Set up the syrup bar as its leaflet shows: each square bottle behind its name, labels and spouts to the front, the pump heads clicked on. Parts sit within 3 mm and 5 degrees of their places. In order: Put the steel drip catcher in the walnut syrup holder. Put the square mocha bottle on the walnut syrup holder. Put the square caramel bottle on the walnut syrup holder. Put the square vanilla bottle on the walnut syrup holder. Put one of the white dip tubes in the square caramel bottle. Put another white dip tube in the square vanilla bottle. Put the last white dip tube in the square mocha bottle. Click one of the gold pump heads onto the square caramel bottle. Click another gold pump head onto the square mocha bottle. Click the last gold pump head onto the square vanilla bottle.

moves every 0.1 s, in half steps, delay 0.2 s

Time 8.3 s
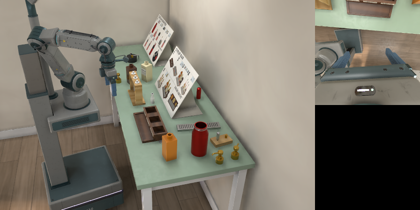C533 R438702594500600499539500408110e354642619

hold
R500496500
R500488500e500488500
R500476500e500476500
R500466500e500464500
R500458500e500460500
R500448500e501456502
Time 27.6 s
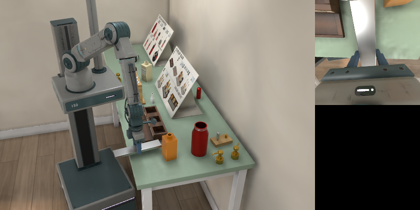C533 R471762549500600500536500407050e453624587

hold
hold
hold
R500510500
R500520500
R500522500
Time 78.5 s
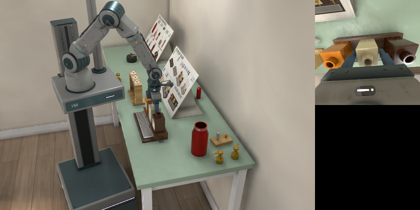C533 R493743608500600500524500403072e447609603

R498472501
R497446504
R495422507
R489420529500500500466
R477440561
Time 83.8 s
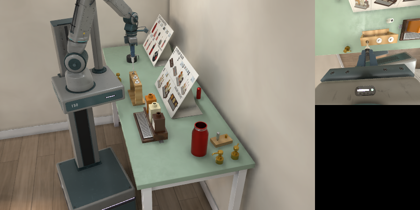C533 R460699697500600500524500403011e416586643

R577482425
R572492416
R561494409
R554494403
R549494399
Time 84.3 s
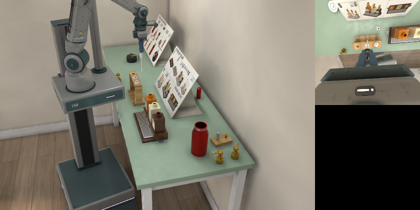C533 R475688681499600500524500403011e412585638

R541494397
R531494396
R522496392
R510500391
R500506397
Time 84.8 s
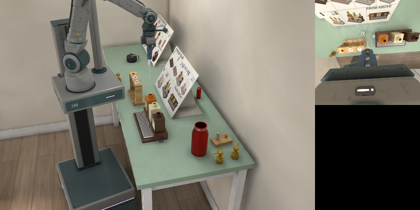C533 R487687654499600500524500403011e413585632

R495526422
R496542452
R499536478
R499518494
hold
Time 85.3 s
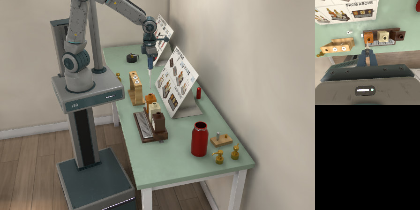C533 R487691632499600500524500403011e413586627

hold
R501500502
hold
R500502500
R502510499
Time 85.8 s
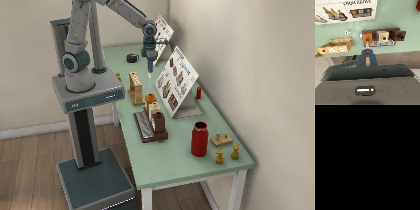C533 R487694631499600500524500403011e414586627

R503520498
R502528499
R500538500
R499560498
R501578497
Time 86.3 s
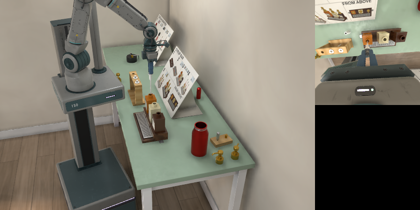C533 R488698631499600500524500403011e417587626

R500582500
R501574502501500497500
R498560501
R500546500
R499542498
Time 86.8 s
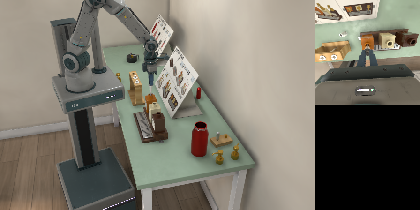C533 R488716631500600500524500403011e429592621

R500542500
R500534500
R500522500
hold
R500502500
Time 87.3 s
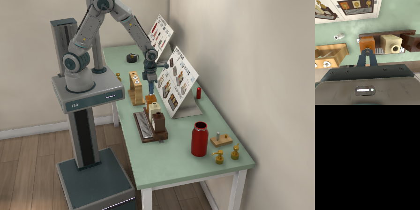C533 R488728631500600500524500403011e438597620

hold
hold
R500500500500500500517
hold
hold
hold
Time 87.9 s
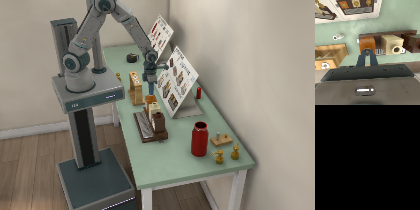C533 R488729631500600500524500403027e439598620

R498490501
R498472501
R489458518500500500510
R476452548
R465460572
R458472588
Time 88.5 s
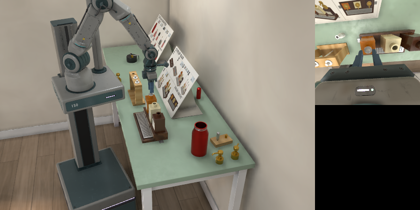C533 R487724632500600500524500403035e435595621

R455484592
R456492593
R456496593501502502500
R454498594
R454504594
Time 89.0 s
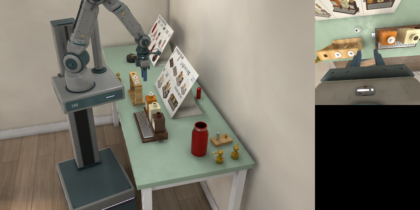C533 R477717654501600500524500403038e426590632

R454510594
R461520582
R471532560
R483532535
R493520513
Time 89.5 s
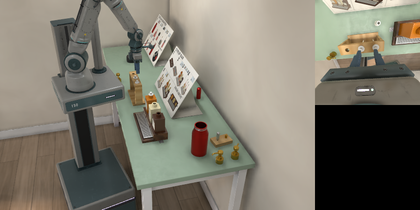C533 R465719678500600500523500403038e427590642

R499508503
hold
hold
hold
hold
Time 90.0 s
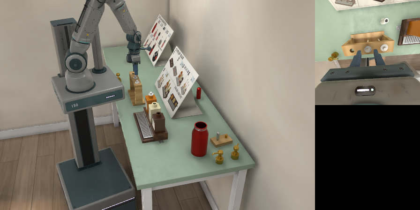C533 R463724683500600500523500403038e431592646

R496508497
R496518497
R496528497
R499530498499498498500
R499522498
R500510500
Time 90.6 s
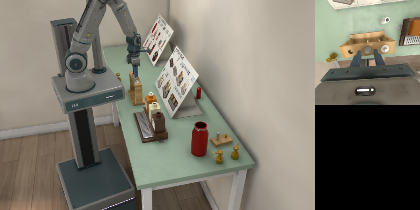C533 R463728683500600500524500403038e433594647

hold
hold
hold
R499500498500500500462
hold
hold
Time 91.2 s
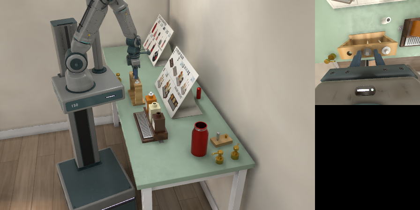C533 R463730683501600500524500403038e435595649

hold
R500490500
R500470500
R500444500
R500416500
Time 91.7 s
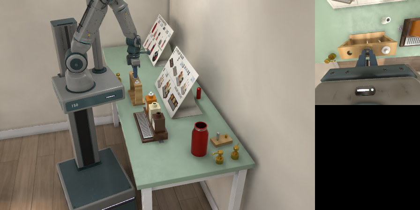C533 R463729683500600500524500403011e434595649

R500400500
R497394499
R501394497
R508394493
R523412476
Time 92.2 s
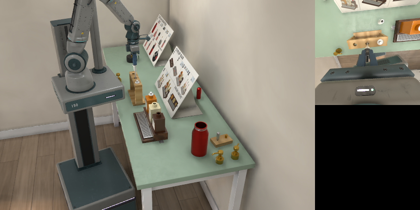C533 R463705682501600500524500403011e416587641

R548442450
R567470431
R571486419
R564494414
R558494410
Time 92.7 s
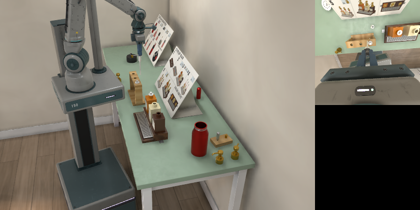C533 R473689671500600500524500403011e405584638

R553494406
R549496404
R544496402
R537494399
R532494397
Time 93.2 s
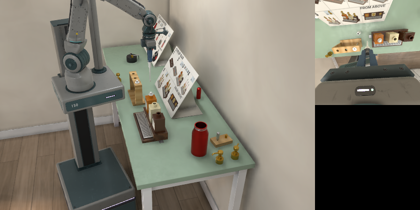C533 R488687646500600500524500403011e411585633

R524494395
R514498394499502498500
R503502395
R496516411
R496536440500500500500
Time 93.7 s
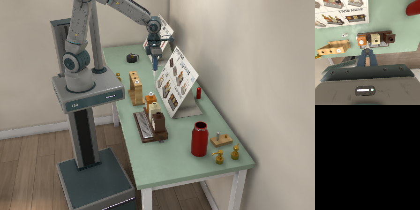C533 R494686619501600500523500403011e415586626

R499542469
R499526489
R499510498
hold
hold
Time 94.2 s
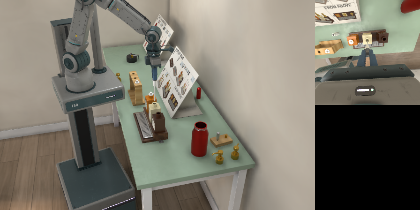C533 R493693607501600500523500403011e419588621

hold
hold
R498508501
R498520501
R498532501
R500540500
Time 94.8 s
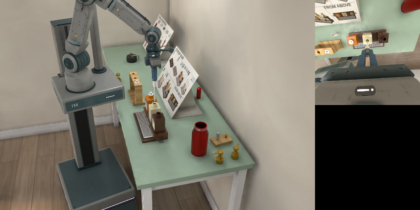C533 R493695608501600500523500403011e419588621

R500560500
R500578500
R500582500
R500574500
R500560500
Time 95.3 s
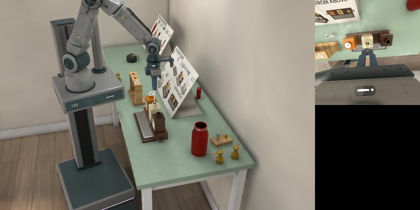C533 R493710608500600500523500403011e427592618

R498548501e533518498
R500544500
R500542500
R499534498
R499522498
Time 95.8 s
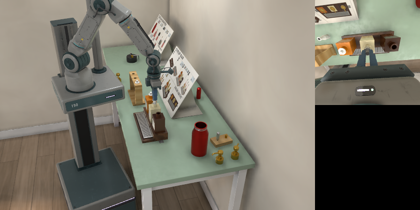C533 R493725608501600500523500403011e437597615

hold
R500502500
hold
hold
R500500500500500500517
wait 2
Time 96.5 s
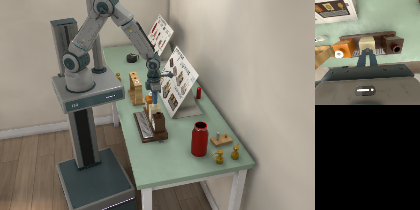C533 R493729608501600500523500403011e440600614

hold
R498488501
R497468504
R487454526500500500510
R472452561
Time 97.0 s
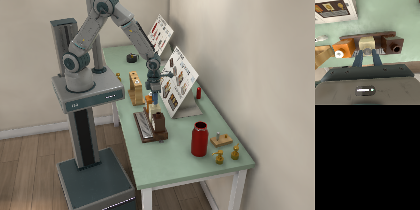C533 R493728608501600500523500403028e439599614

R460462589
R455476601
R455486603
R453492604
R453496604
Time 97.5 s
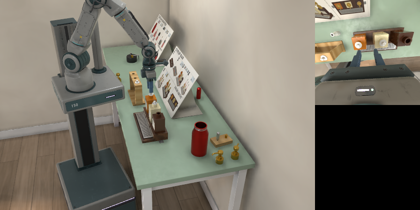C533 R485718624501600500523500403038e429592624

R453500604
R454504606501500502500
R453508604
R459518591
R468532570
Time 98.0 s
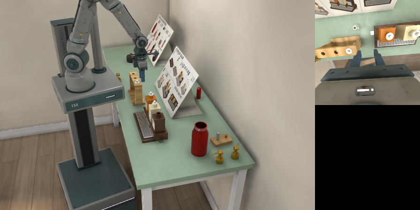C533 R474717652501600500523500403038e423588635

R481534545
R492522518
hold
R499502498
hold
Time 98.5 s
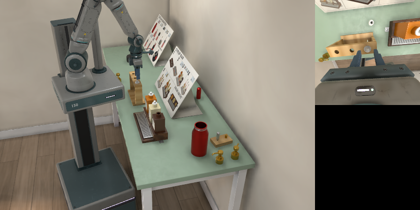C533 R467724668500600500523500403038e427590642

hold
hold
R497508499
R497518499498500501500
R498526501
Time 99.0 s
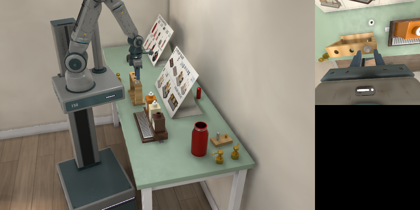C533 R467724668500600500523500403038e428591642

R500528500
R499522498
R499512498
hold
hold
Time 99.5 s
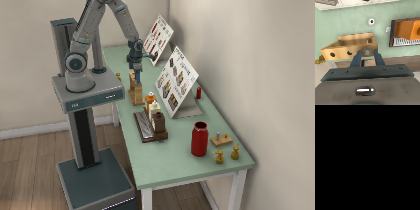C533 R466730668500600499523500403038e433593644

hold
R500500500500498500462
hold
R500500500500500500500
hold
hold
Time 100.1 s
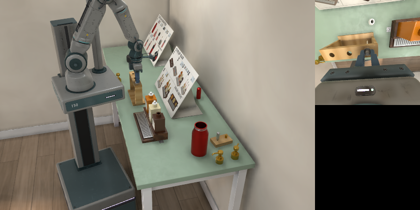C533 R466730668500600499524500403011e433594645

hold
R498488501
R498470501
R500442500
R500414500
R500398500
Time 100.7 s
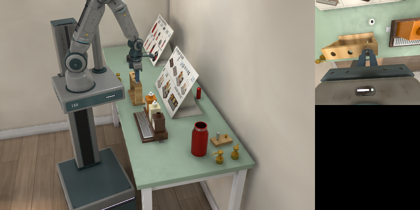C533 R466728668500600499524500403011e431592644

R498392501
R502396492
R509402479
R519422455
R530448426
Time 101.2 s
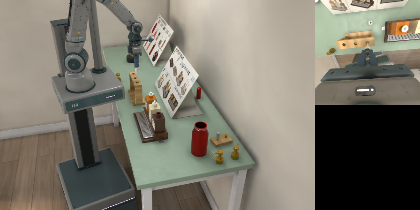C533 R466702668500600499524499403011e408584639

R539470405
R542482399
R542488399
R542492399
R541492397
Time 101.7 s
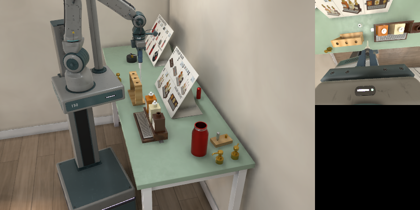C533 R474689648500600500524500403011e401583636

R541494397
R541496397
R540498400
R540498400
R542500399
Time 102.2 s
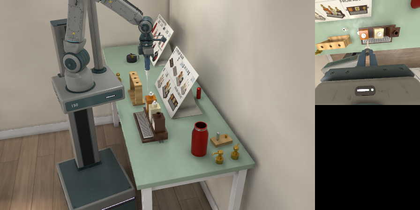C533 R485687621499600500524500403011e409585630

R542504399e549518468
R542508399e550522467
R535518412
R525530433
R514532460499500498500
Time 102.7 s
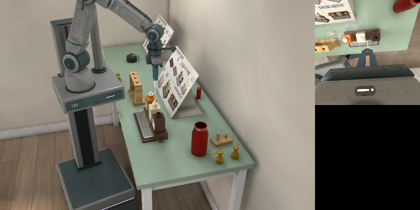C533 R495688595499600500524500403011e422589621

R506520485
R501508497
hold
hold
hold
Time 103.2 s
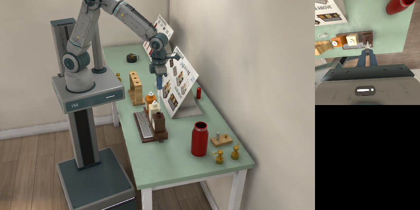C533 R499694585500600499524500403011e428593616

R497510502
R495522503
R497534502
R499542498
R499560498
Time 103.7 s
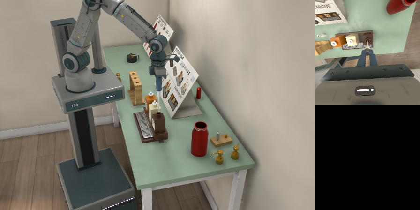C533 R498697585500600499524500403011e429593616

R499578498
R499582498
R499574498
R498560501
R500548500
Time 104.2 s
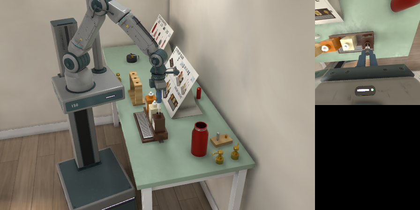C533 R498715585500600500524500403011e436598612

R499542498
R499542498
R499534498
R500522500
hold
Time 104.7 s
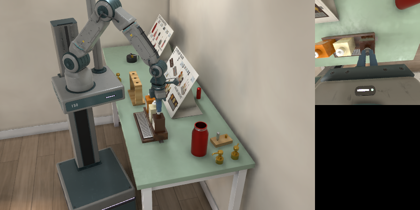C533 R498727585500600500524500403011e443603608

hold
R500502500500500500517
hold
hold
hold
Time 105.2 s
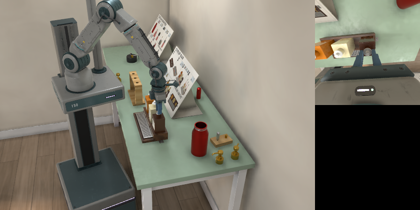C533 R498729585500600500524500403028e444605608

R498496501
R497478502500498500500
R497464504
R497470504500498500500
Re488496491
R499498503500498500534e489500481
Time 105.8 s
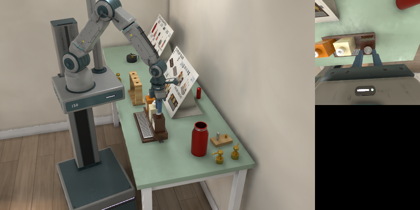C533 R498725585500600500525500403028e442603609

R484490529500492500500e479486500
R467478569500482500500
R455478596500474500500
R452488603500472500500
R452498598501472502500
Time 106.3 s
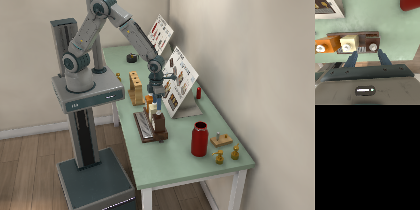C533 R495722592500600500531500405062e437599610

R453502600501472502500
R452504603500474500500
R450504603500474500500
R451506601501474502500
R453508600501474502500
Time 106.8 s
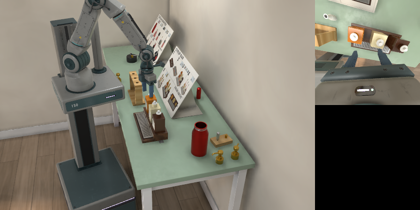C533 R482721619500600499554499416062e429592621

R451508601502472499500
R449506602502472499500
R451506601501472502500
R454506602501474502500
R454508602500474500500
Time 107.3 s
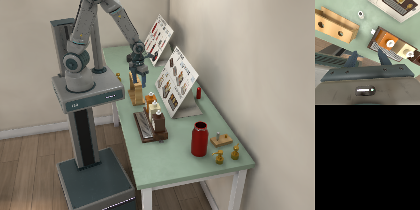C533 R469723646501600500573499432062e425589631

R451508601500472500500
R449506602501472502500
R451506601503474501500
R451508601503474501500
R451508601500474500500
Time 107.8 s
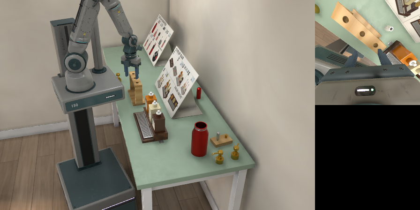C533 R457724673500600499588500452062e425590643

R454508602500472500500
R452508603501472502500e506516561
R451512601503474501500
R453514600502474499500
R452522598500472500500
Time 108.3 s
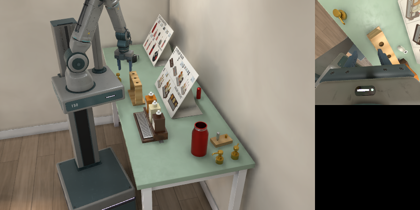C533 R445727700500600499597500476062e427593657

R453530597500472500500
R457544591500474500500e526550575
R461558582501474502500e542564571
R472568557503478501500e549568559
R485568534502482499500e544562546
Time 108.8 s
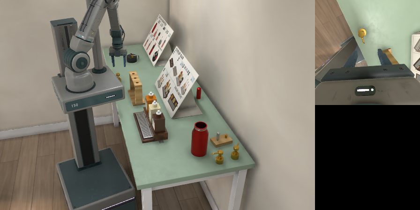C533 R433734726500600499600500500062e430602676

R493548513e527542528
R497524504
R500506500
hold
hold
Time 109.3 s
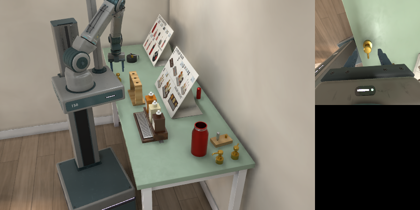C533 R429748734500600499599500513062e439616687

R502514499e512512505
R500534500e515526515
R501558502501500502500e522546527
R501574502e527560533
R500572500e530560529
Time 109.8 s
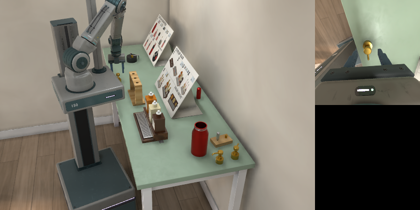C533 R429751734500600500599500513062e441618689

R499558498e523552521
R500534500e512530514
R500514500e504512507
Re499502503
hold
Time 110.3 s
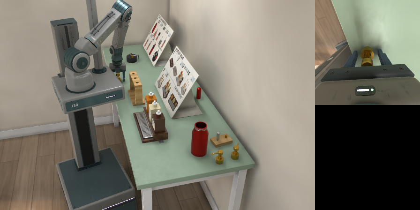C533 R429767735499600500599501513062e447632695

R499500498
hold
R500500500500500500460
R500500500500500500460
R500500500500500500460
R500500500500500500490
